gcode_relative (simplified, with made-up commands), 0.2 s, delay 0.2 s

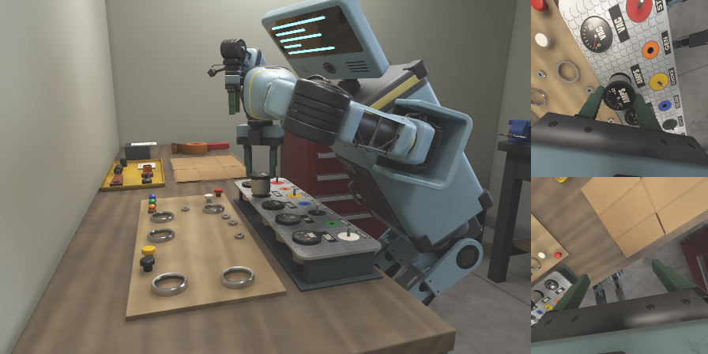R 448 -324 1077, 0 0 -100, -22 -98 0, 110. L 415 110 943, -1 0 -100, -88 48 1, 53. Base. Camera 544 1014 1152, -15 -96 -24, -99 15 0

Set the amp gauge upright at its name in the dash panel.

T2 G91 G1 X-1.7 Y-0.7 Z-4.0 A0.0 B-0.2 C0.7 S42.1
